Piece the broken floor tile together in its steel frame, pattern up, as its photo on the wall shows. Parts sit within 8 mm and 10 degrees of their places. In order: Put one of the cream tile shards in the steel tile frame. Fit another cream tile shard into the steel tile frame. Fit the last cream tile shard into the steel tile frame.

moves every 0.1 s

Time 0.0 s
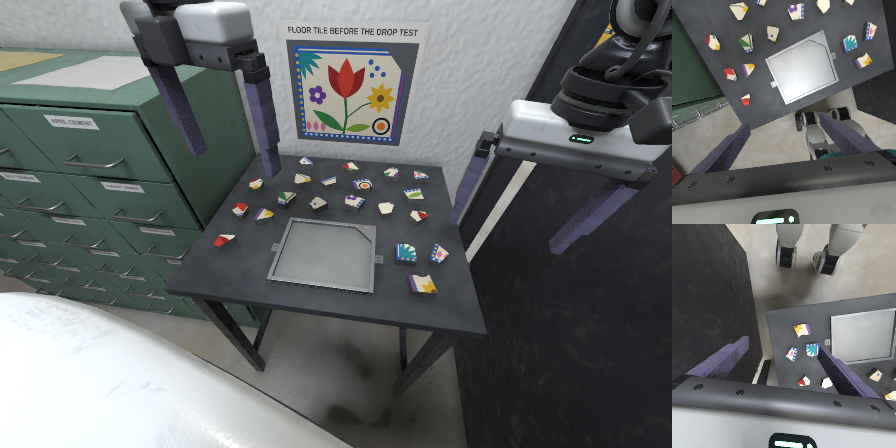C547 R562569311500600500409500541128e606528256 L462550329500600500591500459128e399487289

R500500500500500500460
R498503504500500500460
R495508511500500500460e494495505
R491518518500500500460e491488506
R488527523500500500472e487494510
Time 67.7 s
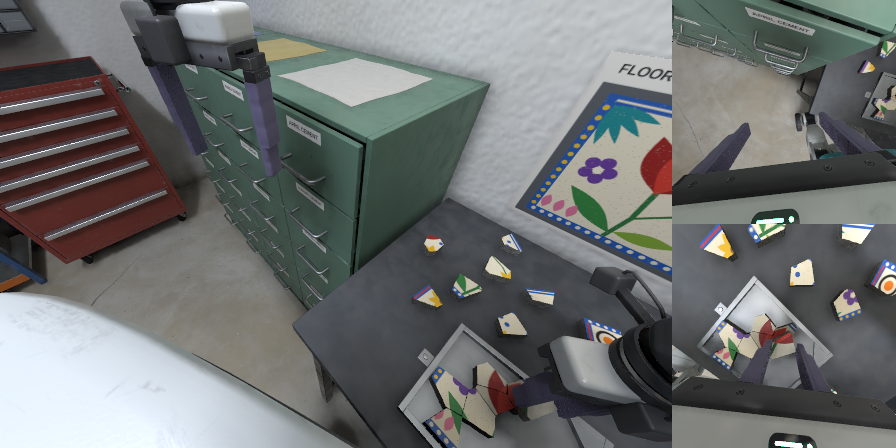C547 R572610263501600501597500474044e629544213 L462550329500600500591500459128e399486289

R469503474499518502500e498502508
R482506485499510501500
R492506494499504500500
R497503499500502500500
hold
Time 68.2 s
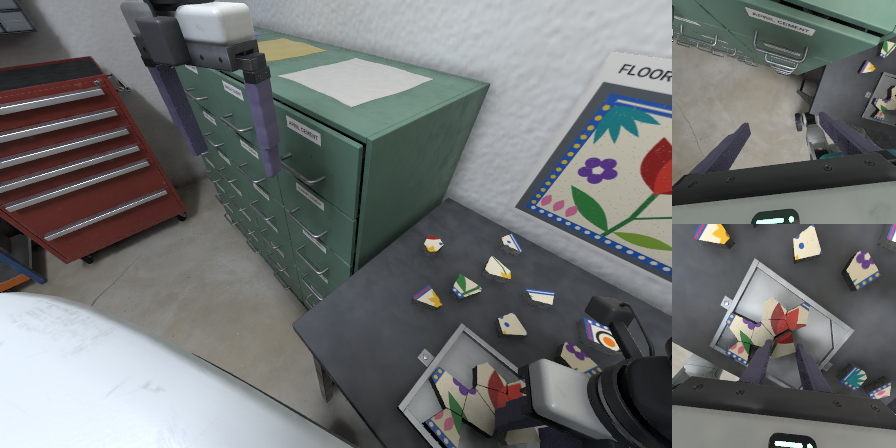C547 R565612257500600501592500461044e628546216 L462550329500600500591500459128e399486289

hold
hold
R501501499500503500500
R502503499500505500500
R501504499
R500505500500501500500
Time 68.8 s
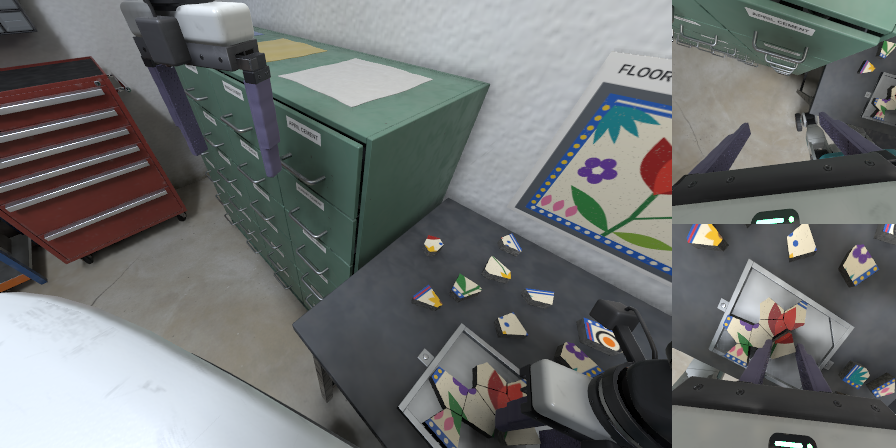C547 R565613257500600501590500457044e628546215 L462550329500600500591500459128e399486289

R500505500
R500505501
R500505501
R499505501
R500505501
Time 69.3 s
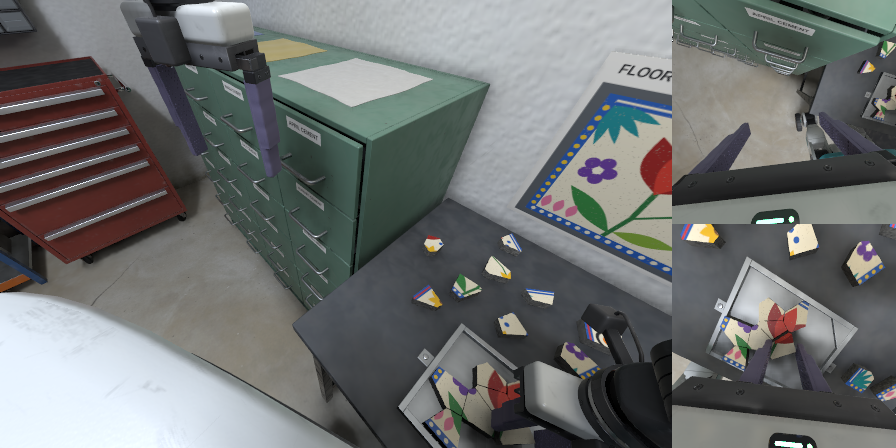C547 R565616257500600501590500457044e628548215 L462550329500600500591500459128e399486289

R500505501
hold
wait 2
R500500500500500500526
hold
hold
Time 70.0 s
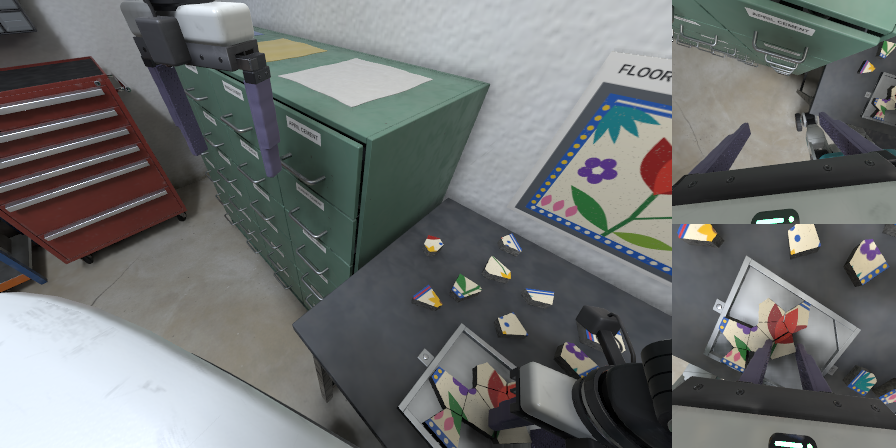C547 R565618257500600501590500457044e628548215 L462550329500600500591500459128e399486289

hold
hold
hold
R500497500
R500491500
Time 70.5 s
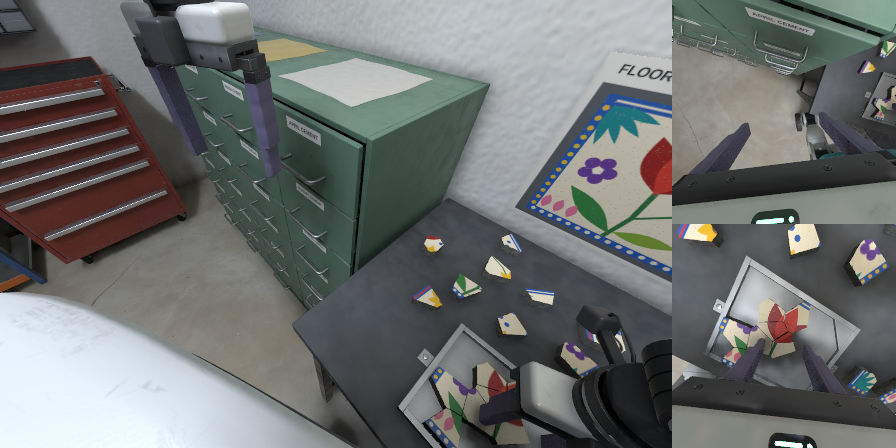C547 R565617257500600501590500457070e628548216 L462550329500600500591500459128e399486289

R505489502500503500500
R512491507500508500500
R526496515500515500500
R542499525499523500500
R553500531500528500500
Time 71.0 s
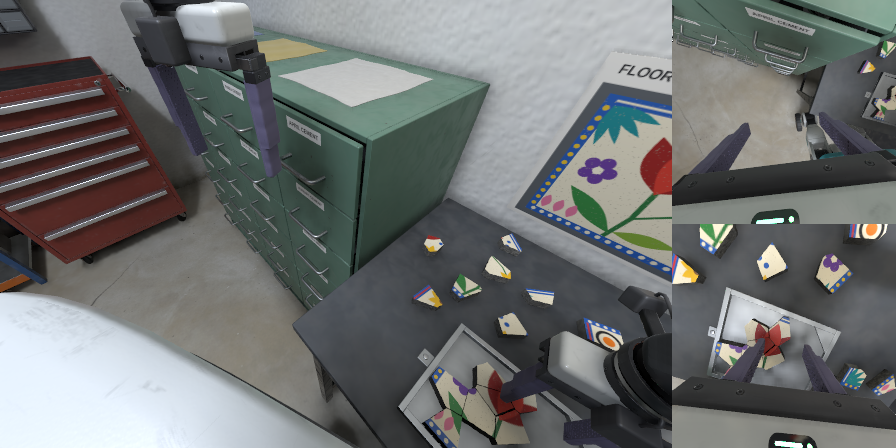C547 R576614264500600500578500438070e629545210 L462550329500600500591500459128e399486289

R558500534500530500500
R558500533500530500500e501495497
R552500530500529500500e500495504
R540501523501522499500
R523504514501513499500
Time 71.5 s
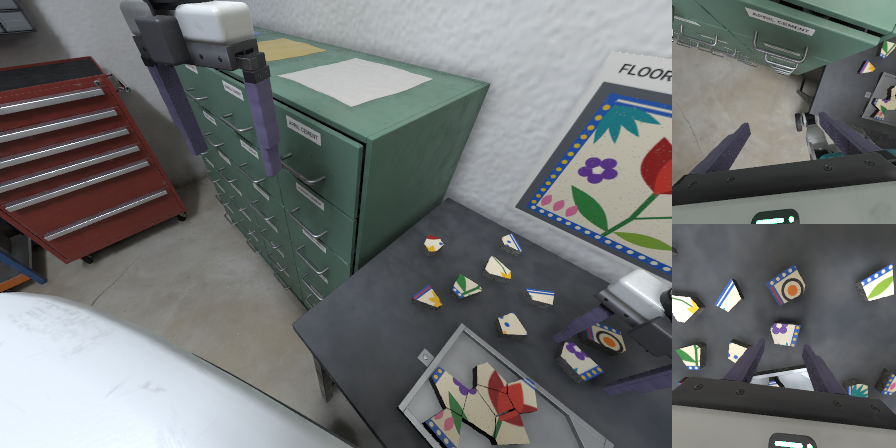C547 R604614280499600500537500407070e630543209 L462550329500600500591500459128e399486289

R509506506501506499500
R502503502
hold
R500500500500500499500
hold
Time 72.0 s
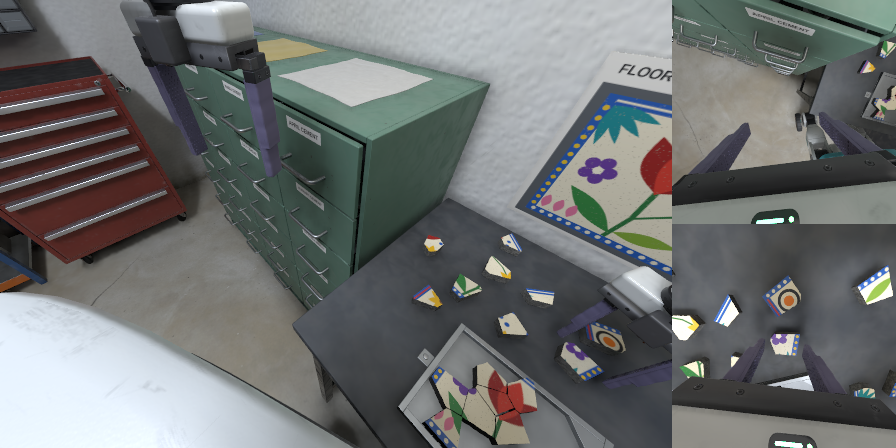C547 R607615281500600500531500405070e630544210 L462550329500600500591500459128e399486289

hold
R500505500
R500510501
R500512501
R500510500
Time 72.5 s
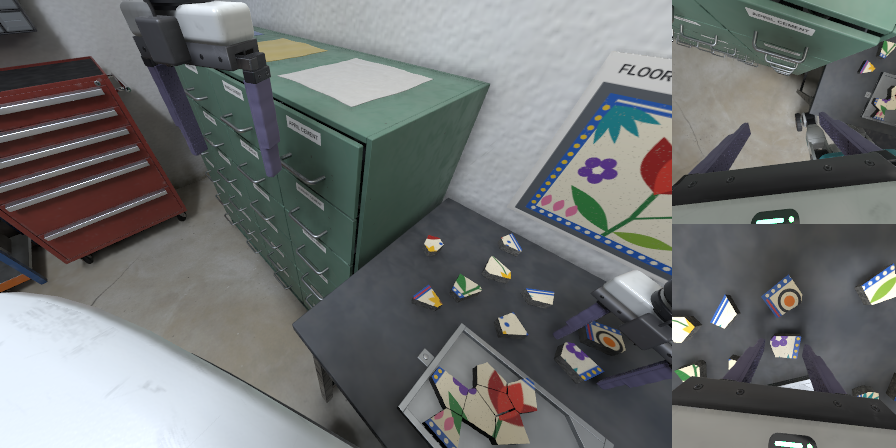C547 R607618282500600500531500405070e629545210 L462550329500600500591500459128e399486289

R500506499
hold
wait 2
R500500500500500500460
R500500500500500500460
R500500500500500500460
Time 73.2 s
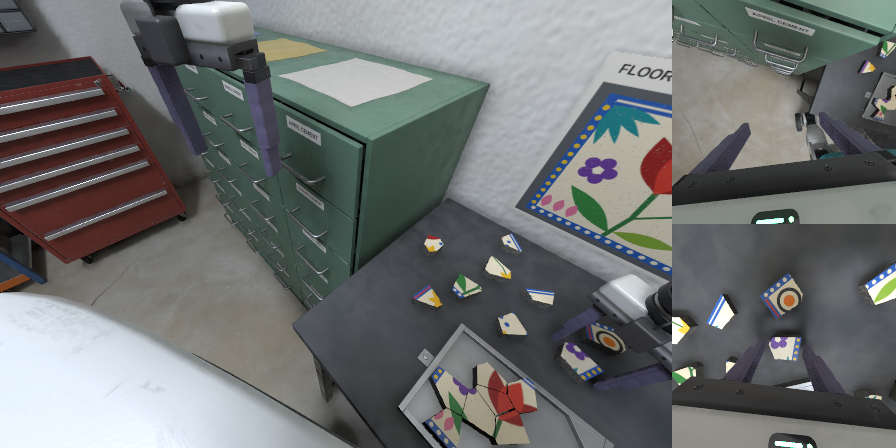C547 R607620281500600500532500405062e629546210 L462550329500600500591500459128e399486289

hold
R500500500500500500460
R500500500500500500490
R500497500500500500490
R500491500500500500490
R499482501500498500500
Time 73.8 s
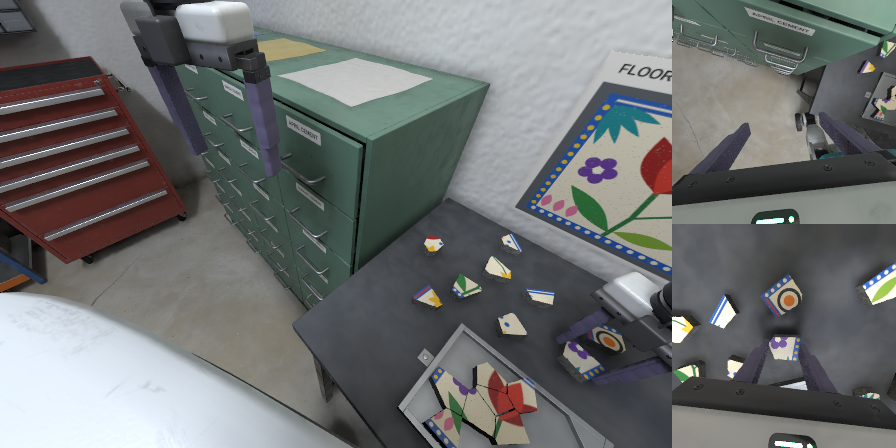C547 R607617281500600500532500405055e629545210 L462550329500600500591500459128e399486289

R498475500500495500500
R492477499500484500500
R485488499500469500500
R478497499499457500500
R475500498500452500500
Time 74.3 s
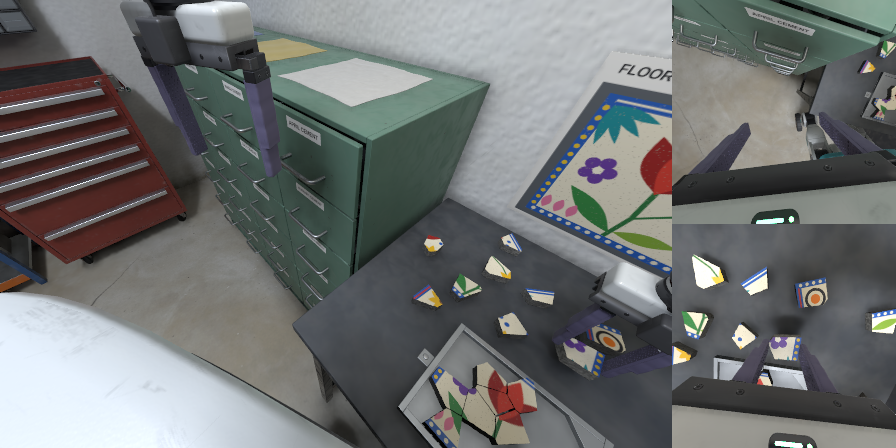C547 R599610281500600500575500434055e629543212 L462550329500600500591500459128e399486289

R473500498500450500500e499497509
R472499498500449500500
R472499498500449500500
R473500497500449501500
R473500497500449501500
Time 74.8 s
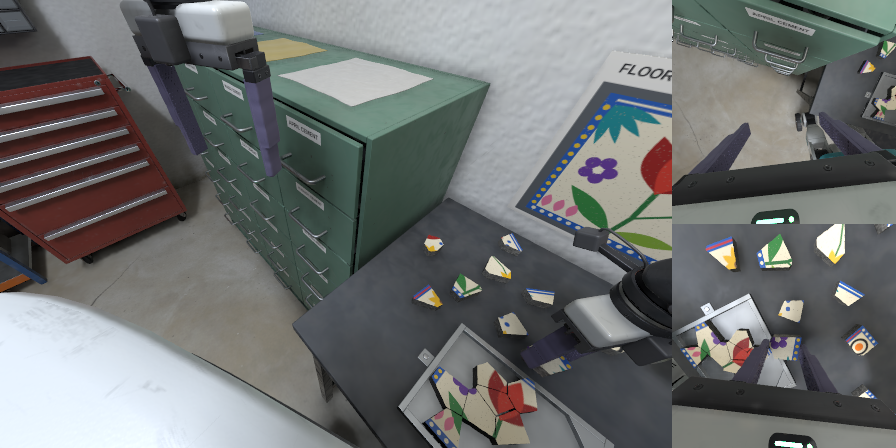C547 R584610280500600500597500525055e628543217 L462549329500600500591500459128e399486289

R472500498500449500500
R472500498500449500500
R473500498500448500500e494498518
R473500498500449500500e494498518
R472499498500449500500e493500519
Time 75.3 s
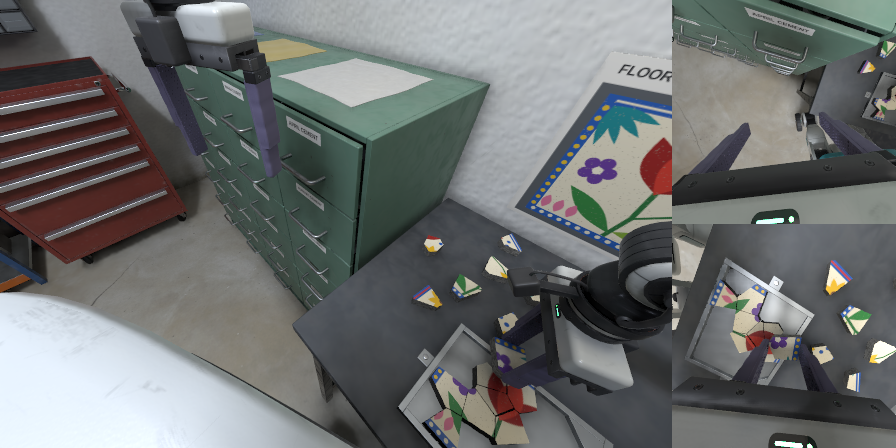C547 R569610278500600501534499594055e625544227 L462550329500600500591500459128e399486289

R473499498500449500500e492498520
R473500498500449500500
R474500498500450500500
R476499498500453500500
R482501498500463500500
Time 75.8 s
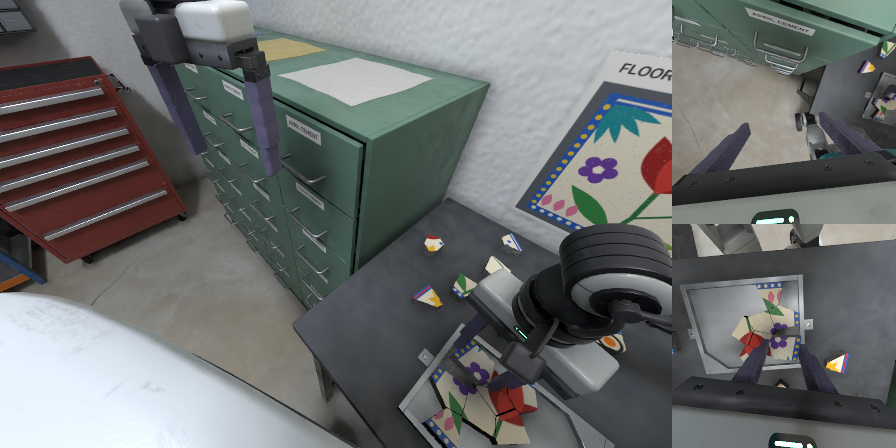C547 R555610277500600501445500584055e620543238 L462549329500600500591500459128e399486289

R490505499499478500500
R496506500499490501500
R499504500500497501500
hold
hold
hold
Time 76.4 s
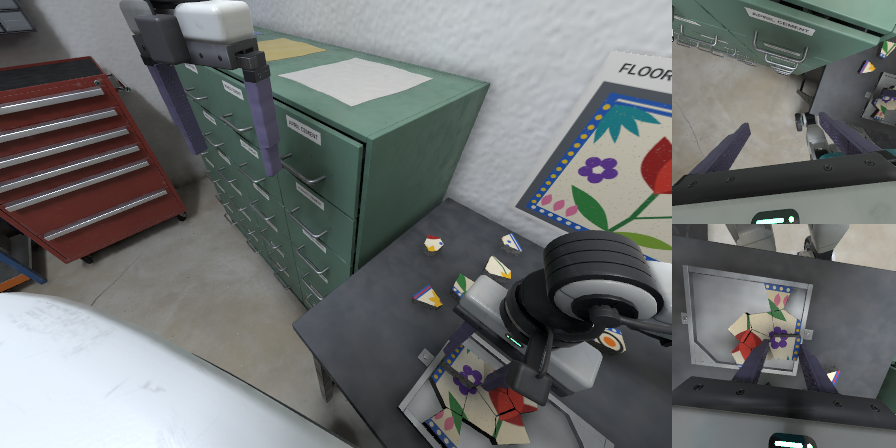C547 R554612277499600500434500575055e619544240 L462549329500600500591500459128e399486289

R500500501
R500501502500500499500
R500502502
R500504501
R500505500
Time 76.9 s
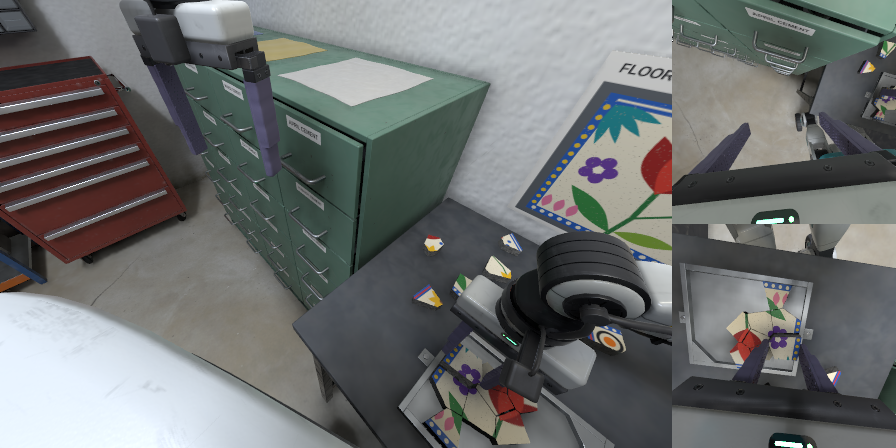C547 R554613278500600500434500575055e619545240 L462549329500600500591500459128e399486289

R500505499
R500504499
R501504498
R501504498
R500504499
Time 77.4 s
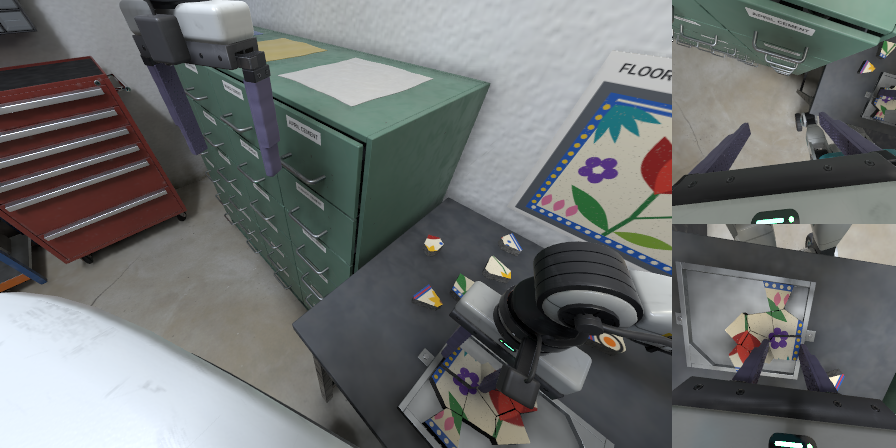C547 R554616277500600500434500575055e619546240 L462549329500600500591500459128e399486289

R499504500
R499503501
R500502501
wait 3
R500500500500500500514
R500500500500500500508
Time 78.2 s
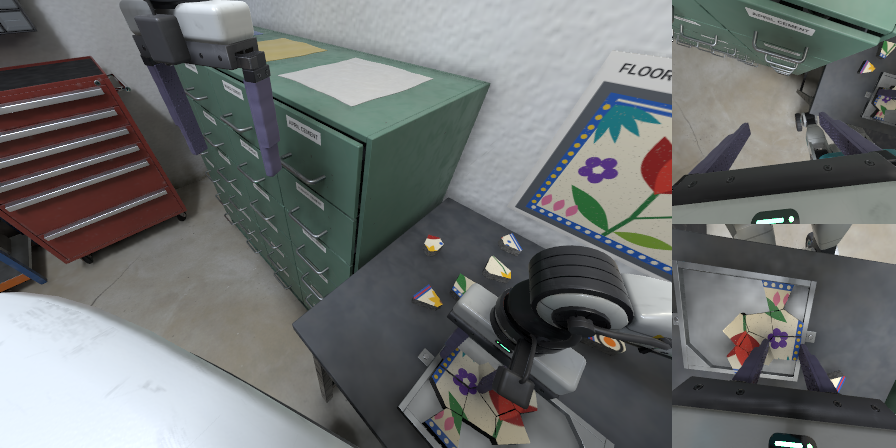C547 R554617277500600500434500575055e619547240 L462549329500600500591500459128e399486289

hold
hold
hold
hold
R500496500
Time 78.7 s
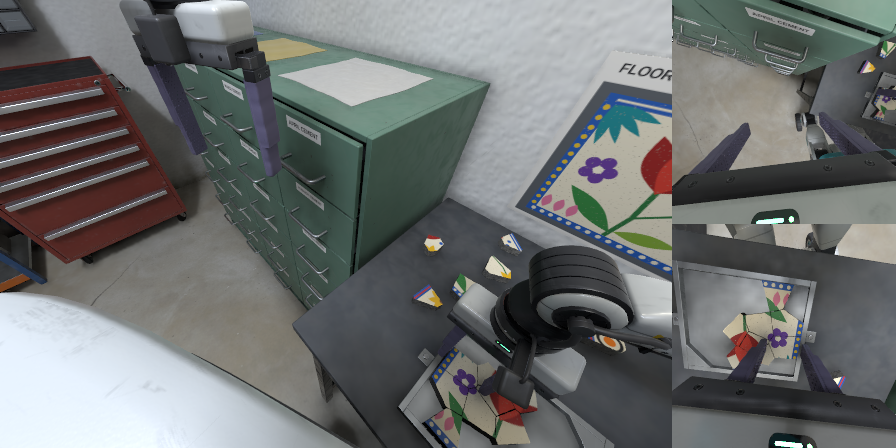C547 R554617277500600500434500575063e619547240 L462549329500600500591500459128e399486289

R500491500
R504489503500499500500
R512492507500498500500
R526496517500497500500
R542498528500496500500
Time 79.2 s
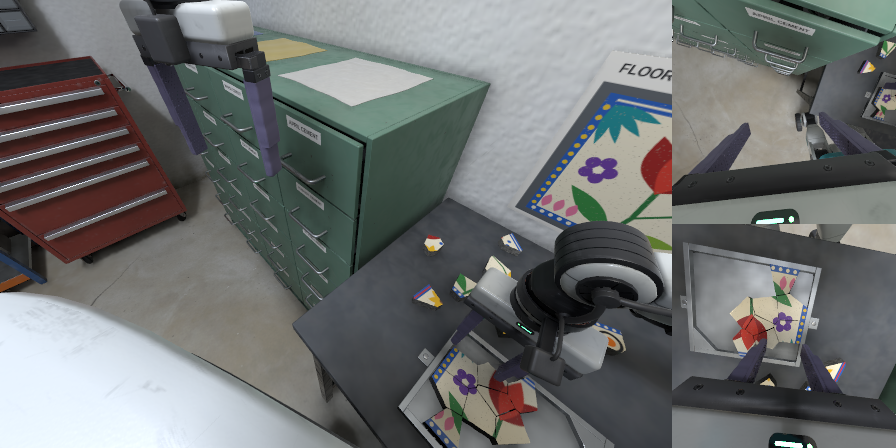C547 R562613283500600500431500573063e621544237 L462549329500600500591500459128e399486289

R553499535500495500500
R558500538500494500500
R559500539500494500500
R559500539501494499500e499494503
R556500537501494499500
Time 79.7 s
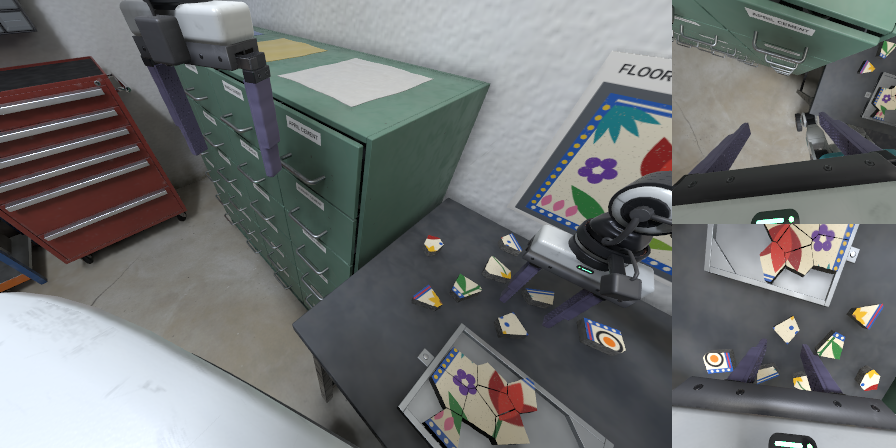C547 R593613303499600500424500565063e623543234 L462550329500600500591500459128e399487289

R552500534501495499500
R539502526501496499500
R522505515
R509506507501499499500
R503504503
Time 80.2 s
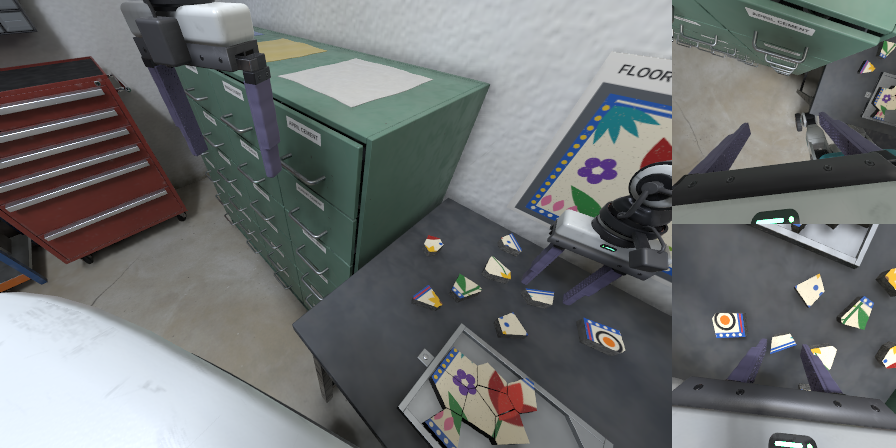C547 R608615313499600500420499561063e620543239 L462550329500600500591500459128e399487289

hold
hold
hold
R499505500
R499509500
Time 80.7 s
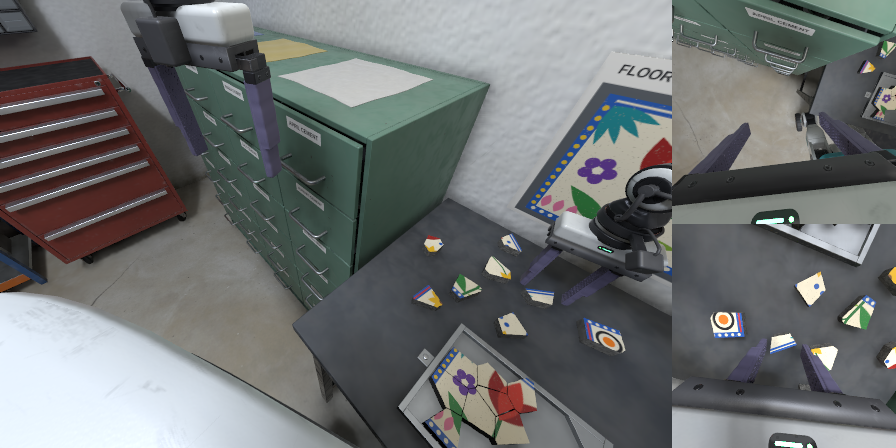C547 R608616313500600500420500561063e620543239 L462550329500600500591500459128e399487289

R500511500
R500511500
R500507500
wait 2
R500500500500500500460
R500500500500500500460
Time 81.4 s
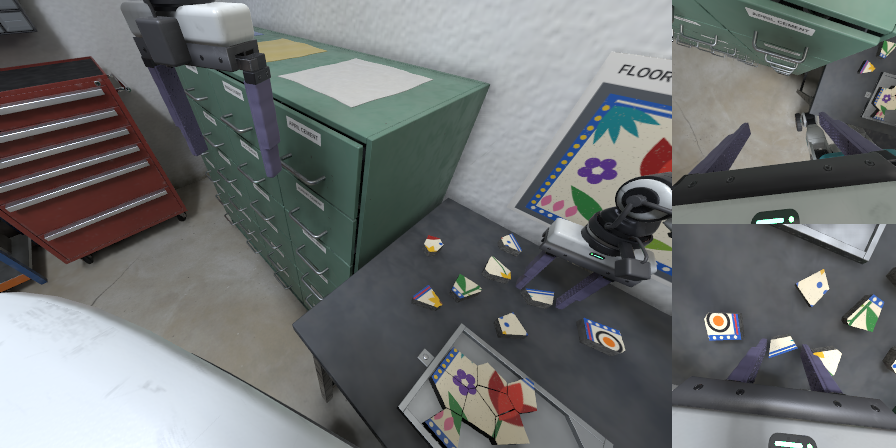C547 R608620313500600500420500561063e619545239 L462550329500600500591500459128e399486289

R500500500500500500460
R500500500500500500460
R500500500500500500490
R500500500500500500490
R500499500500500500490
R500495500
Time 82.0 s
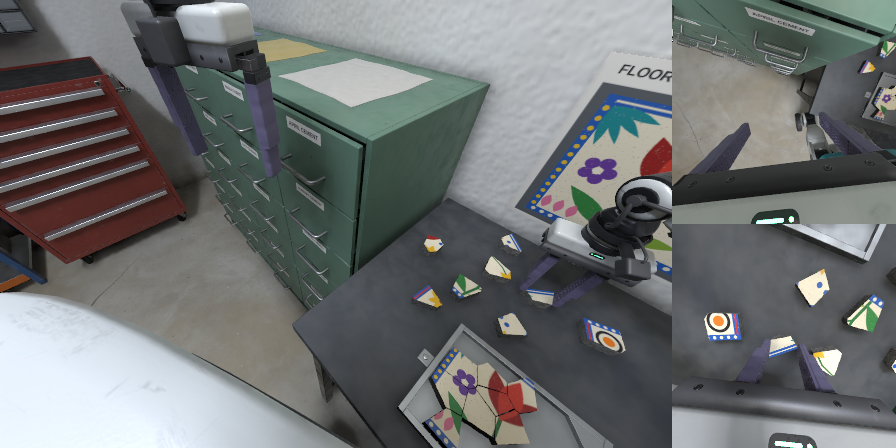C547 R608620313500600500420500561050e619545239 L462550329500600500591500459128e399487289

R500489500
R498480499500501500500
R495475495500503500500
R485481486499509500500
R474491476499515500500
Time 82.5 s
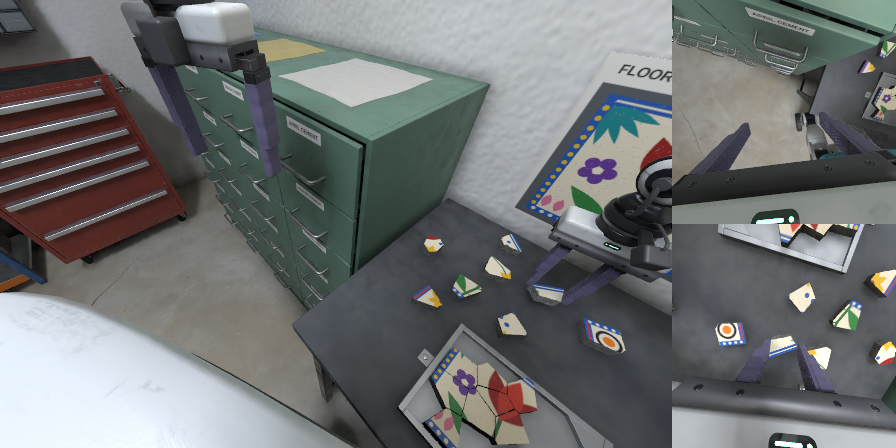C547 R603610309500600500427500568050e621541237 L462550329500600500591500459128e399486289

R464497466500519500500
R457499459500522501500
R454501456499524501500
R455501457499524501500e504500489
R460501461499522501500e503500492
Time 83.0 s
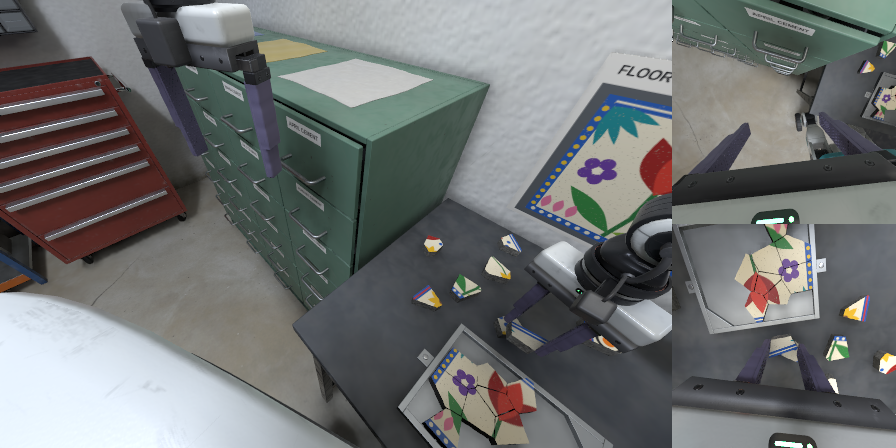C547 R580610287501600501461499592050e625542227 L462550329500600500591500459128e399487289

R466501468499519501500e502501496
R478505479499512501500
R489507490499506501500
hold
hold
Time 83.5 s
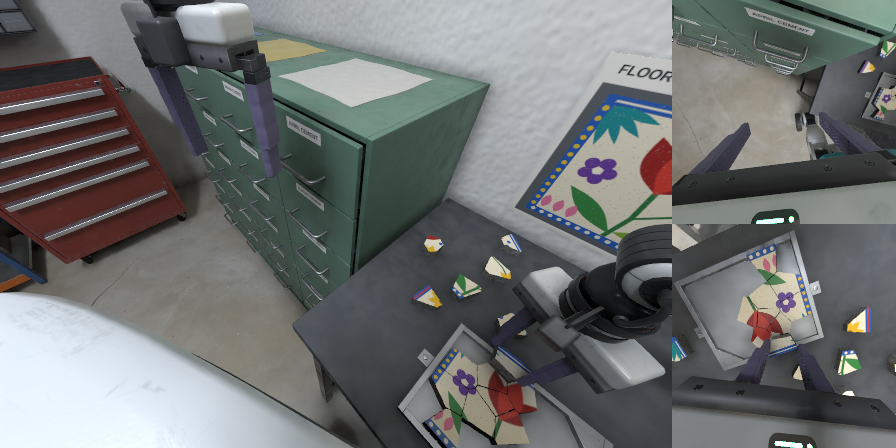C547 R572612279500600500476500597050e626543226 L462550329500600500591500459128e399487289

R500500500500500500500
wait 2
R501501501
R501503501500501500500
R501504501
R500505500
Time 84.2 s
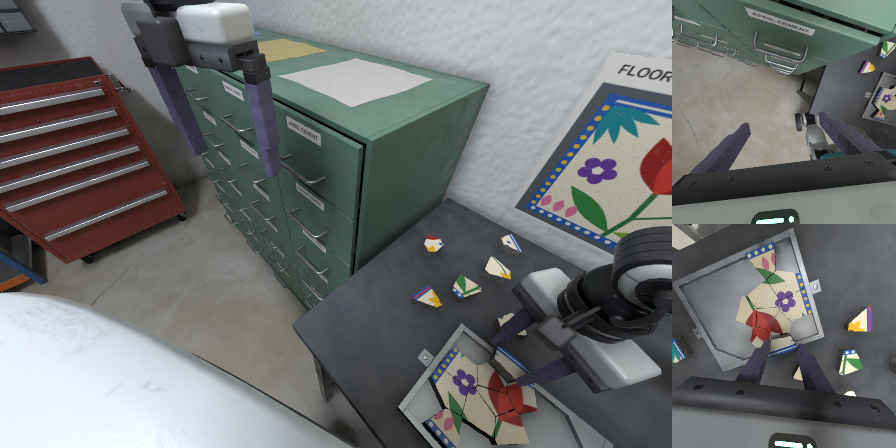C547 R573613279500600500477500597050e626543226 L462550329500600500591500459128e399487289

R500505500
R500504499
R500504499
R499504499
R499504499
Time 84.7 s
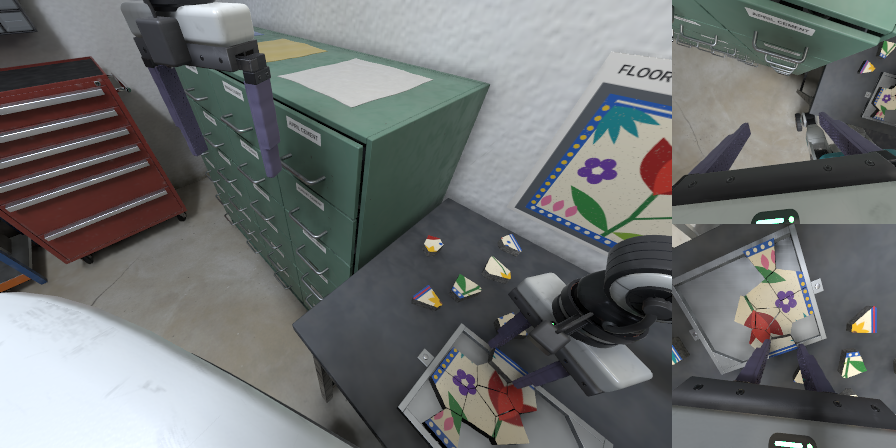C547 R572616279500600500477500597050e626544226 L462550329500600500591500459128e399487289

R500504500
R500504500
R500503501
R500502501
hold
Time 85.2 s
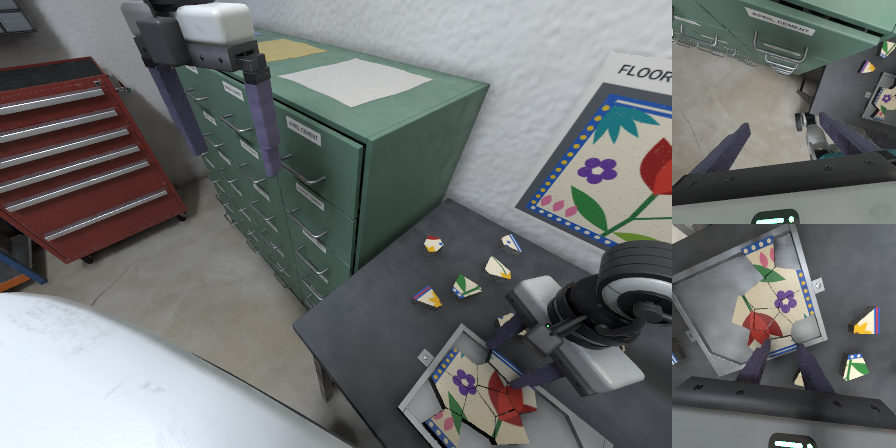C547 R572618279500600500477500597050e625545226 L462550329500600500591500459128e399487289

hold
hold
R500500500500500500515
hold
hold
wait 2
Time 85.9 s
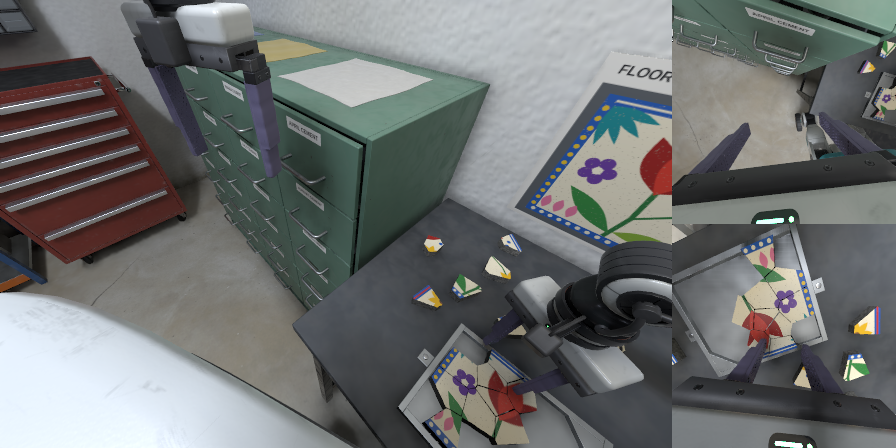C547 R572618279500600500477500597065e625545226 L462550329500600500591500459128e399487289

hold
R500496500
R500491500
R500489502500504499500
R500491505500512499500
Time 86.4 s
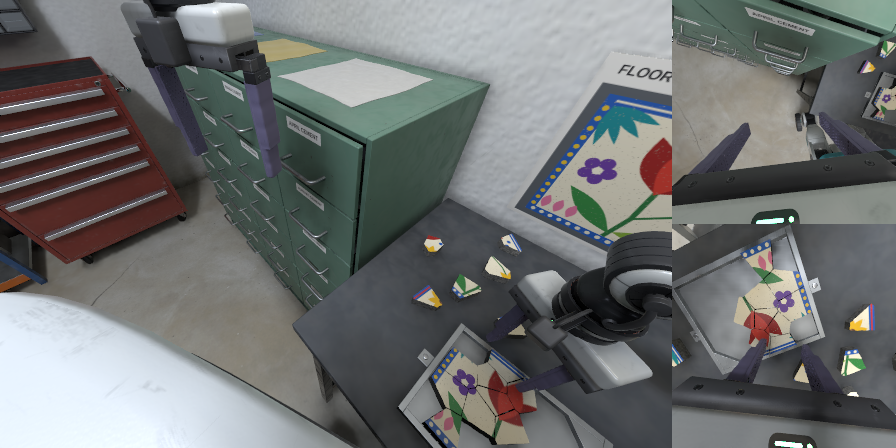C547 R572614280501600500482500598065e625544227 L462550329500600500591500459128e399487289

R500495512500524499500
R500498520500538498500
R500500525500547498500
R500501528500550498500e488500524
R500500529499551498500
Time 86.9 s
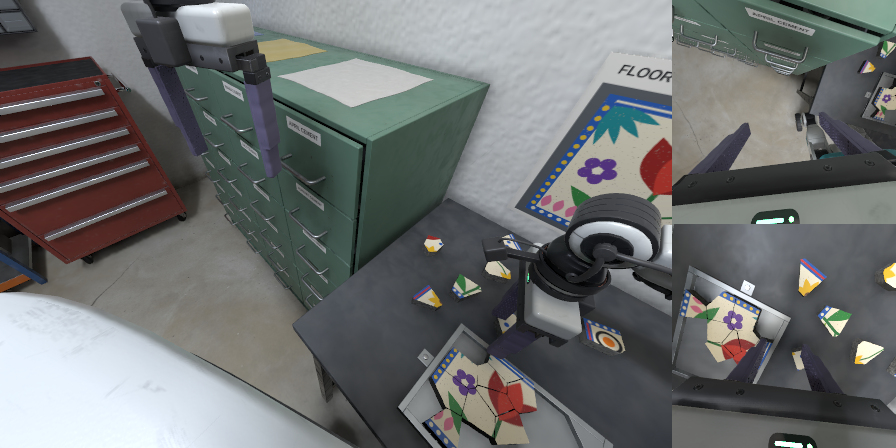C547 R572614292503600497557500582065e621545236 L462550329500600500591500459128e399487289

R500499529499551498500
R500500529499551498500
R500500529498551498500
R500500528498551499500
R500500528499551500500
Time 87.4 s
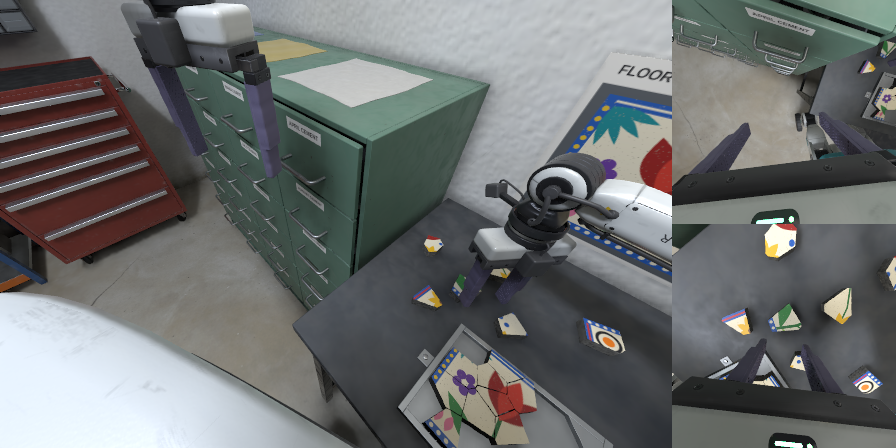C547 R572613308500600490600500499065e612546249 L462550329500600500591500459128e399487289

R501500527499550500500
R500500525498547500500
R499502519499536500500
R500505511500521500500
R501506504501510500500
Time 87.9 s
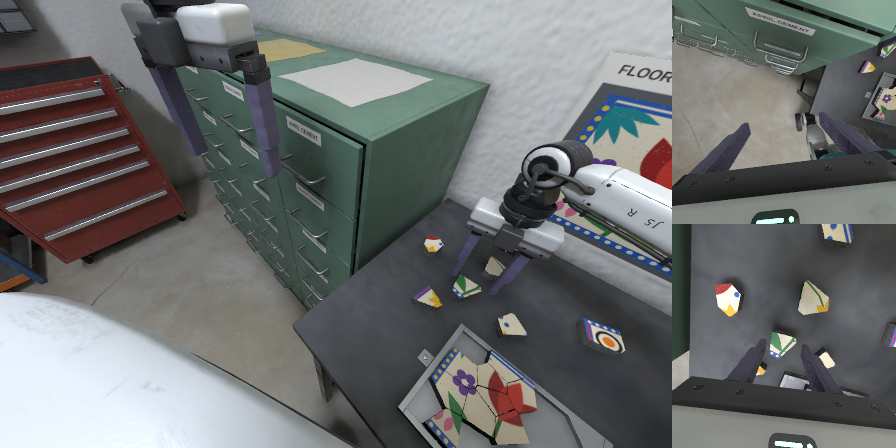C547 R572615318493599490578500438065e606548255 L462550329500600500591500459128e399487289

hold
hold
hold
R500504501
R500509501
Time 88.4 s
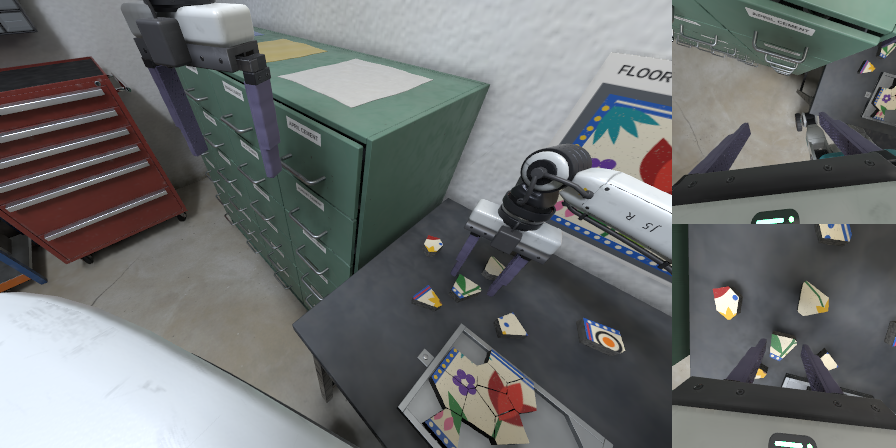C547 R572616318493599491578500437065e607548255 L462550329500600500591500459128e399487289

R500512500
R500511500
R500507500
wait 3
R500500500500500500460
R500500500500500500460
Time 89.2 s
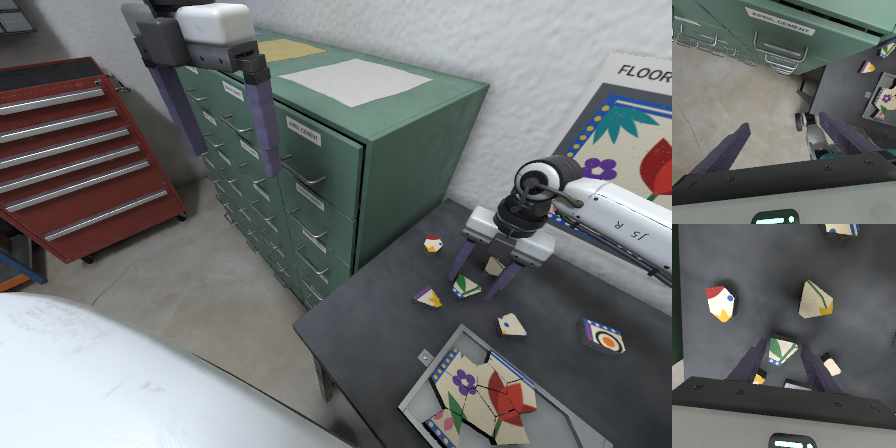C547 R572620318493599491578500437065e606550255 L462550329500600500591500459128e399487289

R500500500500500500460
hold
R500500500500500500490
R500500500500500500490
R500497500500500500490
R500492500
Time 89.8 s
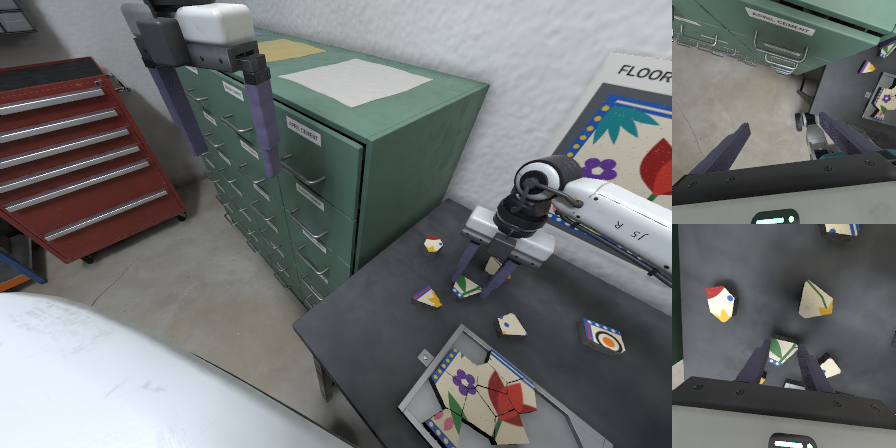C547 R572620318493599491578500437050e606550255 L462550329500600500591500459128e399487289

R499483499
R498476496
R495478485499498500500
R490487470499496500500
R486495455500496500500
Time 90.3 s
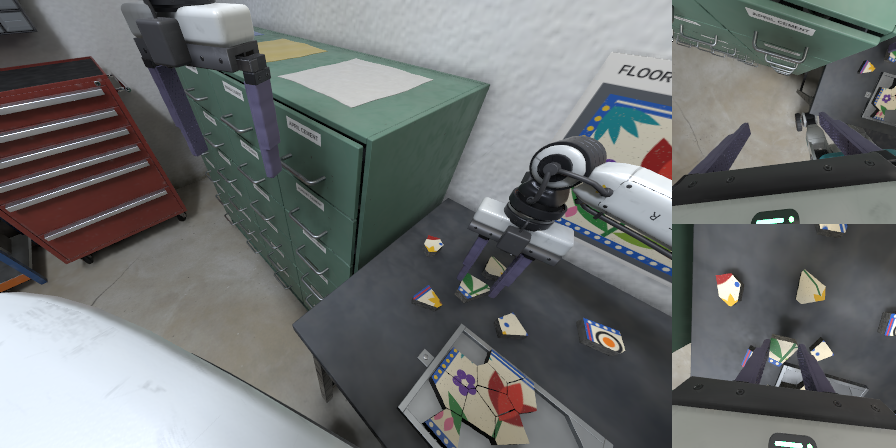C547 R570611311494599491580500440050e610547251 L462550329500600500591500459128e399487289

R482499444499496501500e523501471
R480500438499495501500e520500472
R479500437499494501500
R480500437498494501500
R480500437498495500500
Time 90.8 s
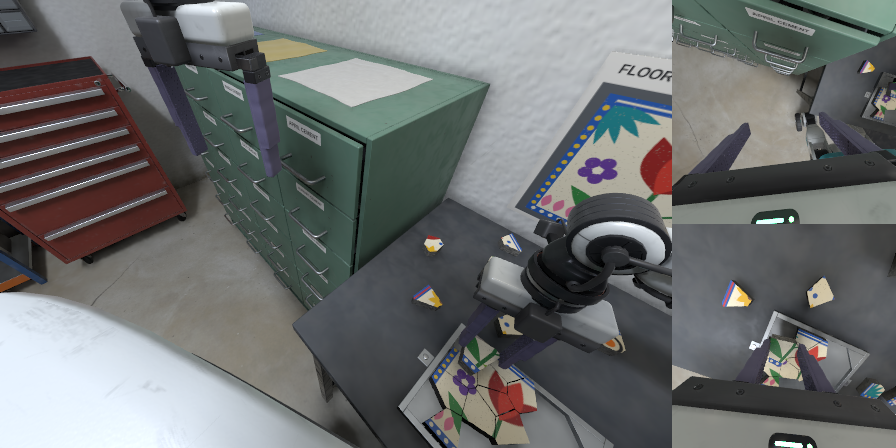C547 R560610279494599491585501447050e621547236 L462550329500600500591500459128e399487289

R480501440498495500500
R482501447498495500500
R487503461499496501500
R493506478499498501500
R497506490
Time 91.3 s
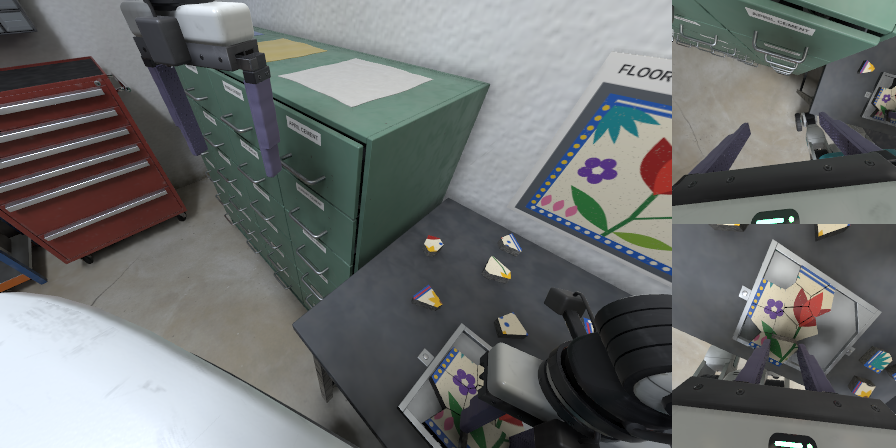C547 R552611255495599490589500454050e624549230 L462550329500600500591500459128e399487289

hold
hold
hold
R499501499
R499502498500499500500
R500503498
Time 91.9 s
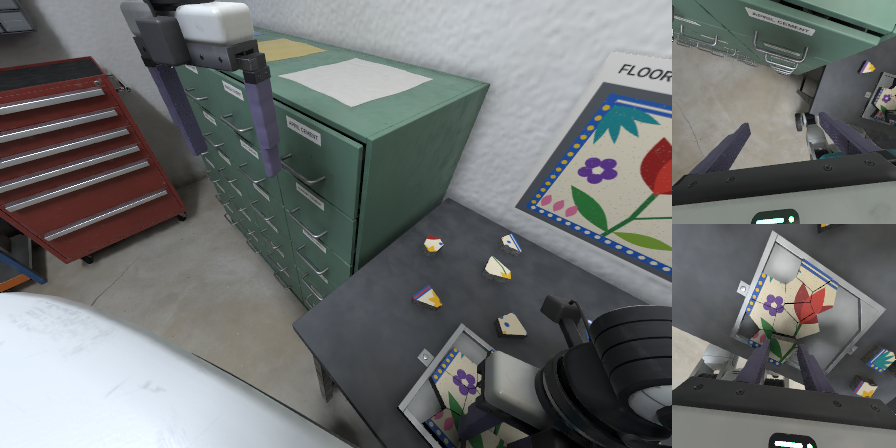C547 R552613253495599489589500455050e623550229 L462550329500600500591500459128e399486289

R500504499
R500505500
R500505502
R501504502
R501504502
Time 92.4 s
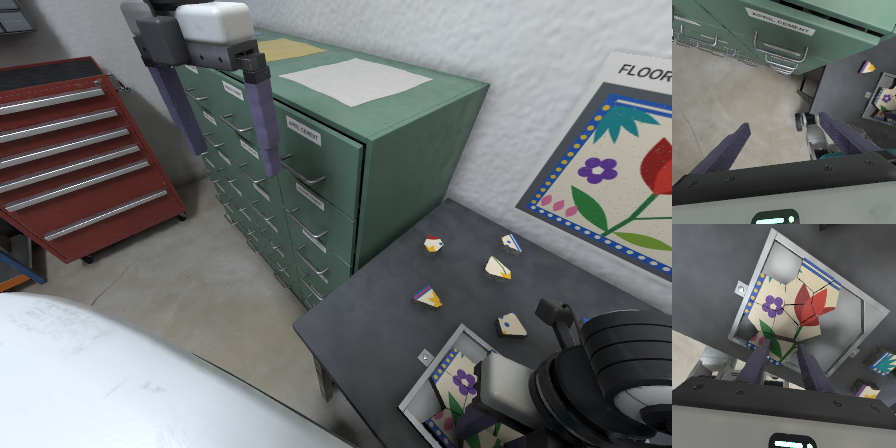C547 R552615254495599489589500455050e623552229 L462550329500600500591500459128e399486289

R500504501
R500504501
R500503500
R500502499
hold
